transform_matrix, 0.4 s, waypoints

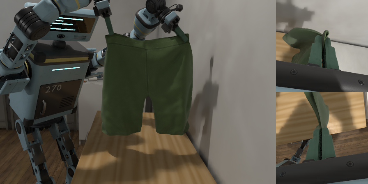R 467 11 1378, 25 18 -95, 64 -77 2, 3. L 717 227 1368, 69 19 -70, 53 -79 31, 4. Base. Camera 1124 -678 1370, -56 79 -26, 80 59 6
right matrix: 0.723 0.642 0.254 0.467 0.616 -0.766 0.183 0.011 0.312 0.024 -0.950 1.378; gripper: 0.003
left matrix: 0.492 0.530 0.690 0.717 0.582 -0.790 0.192 0.227 0.647 0.308 -0.697 1.368; gripper: 0.004
base: 0.000 0.000 0.000

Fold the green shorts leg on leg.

right matrix: 0.723 0.642 0.255 0.467 0.616 -0.767 0.183 0.011 0.313 0.024 -0.949 1.378; gripper: 0.005
left matrix: 0.491 0.529 0.692 0.717 0.582 -0.790 0.192 0.227 0.648 0.308 -0.696 1.369; gripper: 0.005
